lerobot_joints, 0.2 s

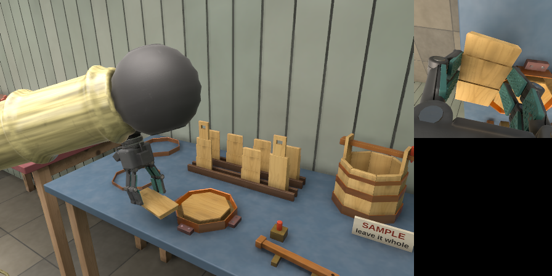R joints 113 43 60 129 89 85 -18, 571 -181 90, 5 -29 -96, 98 18 0, 69. Torso joints 591. Camera 274 -903 563, 54 75 -37, 81 -59 -3
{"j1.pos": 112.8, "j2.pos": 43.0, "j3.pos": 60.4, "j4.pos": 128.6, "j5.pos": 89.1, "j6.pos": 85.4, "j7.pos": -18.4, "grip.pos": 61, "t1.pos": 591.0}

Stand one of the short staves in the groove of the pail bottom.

{"j1.pos": 112.2, "j2.pos": 48.6, "j3.pos": 63.1, "j4.pos": 127.4, "j5.pos": 93.2, "j6.pos": 82.1, "j7.pos": -17.5, "grip.pos": 58, "t1.pos": 590.4}
